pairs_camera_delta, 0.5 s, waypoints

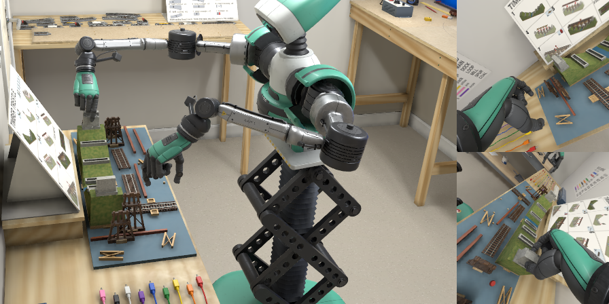R -438 -116 1994, -12 89 44, 28 46 -84, 10, tips 15 30 124, 16 65 125, 7 45 62, -10 43 56, -22 41 51. L -164 69 1550, -6 89 46, 96 -8 28, 37, tips 15 -11 124, 15 -82 125, 6 -44 74, -10 -41 65, -21 -39 60. Base. Camera 981, 6 -89 -46

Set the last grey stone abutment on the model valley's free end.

R: position x=-2 y=+2 z=-1 rotation rx=+0.8 ry=+1.3 rz=-2.3 grip=-10 thumb thumb_x=+3 thumb_y=+24 thumb_z=-9 index index_x=+3 index_y=-21 index_z=-8 middle middle_x=+0 middle_y=+0 middle_z=+0 ring ring_x=+0 ring_y=+0 ring_z=+0 little little_x=+0 little_y=+0 little_z=+0 | L: position x=+0 y=+1 z=+0 grip=+1 thumb thumb_x=+0 thumb_y=+0 thumb_z=+0 index index_x=+0 index_y=+0 index_z=+0 middle middle_x=+0 middle_y=+0 middle_z=+0 ring ring_x=+0 ring_y=+0 ring_z=+0 little little_x=+0 little_y=+0 little_z=+0 | base forward=+0 left=+0 turn_left=+0.0
